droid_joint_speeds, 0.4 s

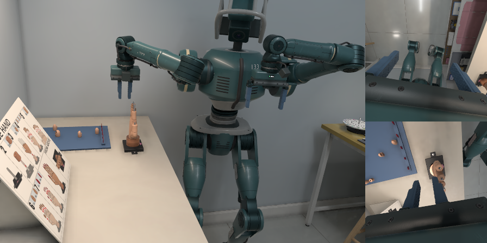R joints 101 -3 70 133 64 91 35, 140 -464 226, -12 -3 -99, -20 98 0, 26. L joints 116 25 -88 109 -63 95 -94, 350 45 280, 0 0 -100, 0 -100 0, 110. Torso joints 350. Base. Camera 1390 -327 586, -94 8 -34, 6 100 7

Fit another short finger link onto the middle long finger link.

[-0.03, 0.79, 0.47, -0.85, 0.47, -0.15, 0.18, 0.75, 0.00, 0.00, 0.00, 0.00, 0.00, 0.00, 0.00, 0.00, 0.000, 0.000, 0.000, 0.000]
